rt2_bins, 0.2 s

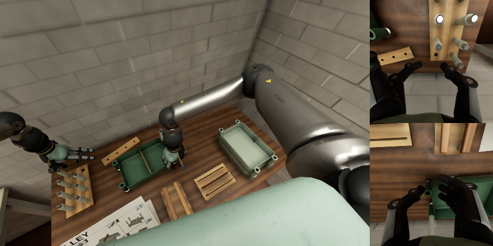R 411 -56 164, 0 1 -100, -26 97 0, 27, tips 0 -23 145, 23 22 147, 0 22 147, -23 21 146. L 535 426 174, 0 -1 -100, -15 99 -1, 38, tips 0 28 145, 23 -102 129, 0 -27 146, -23 -100 131. Base. Camera 128 -19 830, 59 -17 -79, -28 -96 0

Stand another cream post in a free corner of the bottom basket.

0 128 128 128 128 128 128 200 128 128 128 128 128 128 128 128 128 128 128 128 133 163 119 129 128 136 178 128 128 128 128 128 128 128 128 128 128 128 128 128 128 128
